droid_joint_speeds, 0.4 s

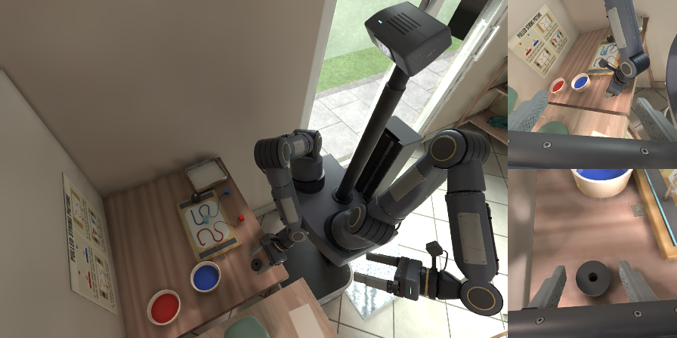R joints -40 69 12 113 67 -57 148, 407 85 873, 68 0 -73, -1 -100 0, 66. L joints 46 -23 -25 119 37 99 20, 215 317 1213, 56 -71 -44, -80 -32 -51, 110. Torso joints 576. Base. Camera 585 414 1891, -27 -58 -77, -91 41 2

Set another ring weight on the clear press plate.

[0.01, 0.07, -0.02, -0.02, -0.06, -0.01, 0.06, 0.40, 0.00, 0.00, 0.00, 0.00, 0.00, 0.00, 0.00, 0.00, 0.000, 0.000, 0.000, 0.000]
